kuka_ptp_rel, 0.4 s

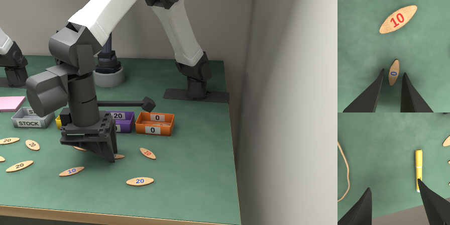R joints -1 25 75 80 87 1, 396 -296 119, -1 6 -100, 3 100 6, 75. L joints 31 29 93 58 91 -50, 385 144 12, 0 2 -100, 99 15 1, 31. Camera 888 367 440, -84 -16 -52, -17 98 -1

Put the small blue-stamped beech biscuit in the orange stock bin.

L: PTP_REL {A1 0.00, A2 -0.09, A3 -0.02, A4 0.40, A5 -0.19, A6 -0.10}
L: GRIP(12.1)
